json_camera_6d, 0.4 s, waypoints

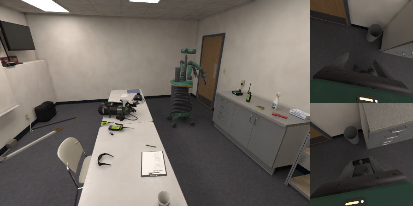R 1088 -484 3159, 40 82 41, 19 36 -91, 53. L 1016 -620 3507, 40 83 40, 18 35 -92, 90. Base. Camera 1045, 0 -93 -36
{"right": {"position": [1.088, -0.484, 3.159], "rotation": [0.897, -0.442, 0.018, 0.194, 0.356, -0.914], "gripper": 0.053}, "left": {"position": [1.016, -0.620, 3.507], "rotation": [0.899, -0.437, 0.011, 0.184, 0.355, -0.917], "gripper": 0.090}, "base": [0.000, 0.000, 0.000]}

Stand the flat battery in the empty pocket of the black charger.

{"right": {"position": [1.088, -0.484, 3.158], "rotation": [0.896, -0.443, 0.018, 0.194, 0.357, -0.914], "gripper": 0.044}, "left": {"position": [1.016, -0.620, 3.507], "rotation": [0.899, -0.437, 0.011, 0.184, 0.356, -0.916], "gripper": 0.090}, "base": [0.072, -0.106, -0.002]}
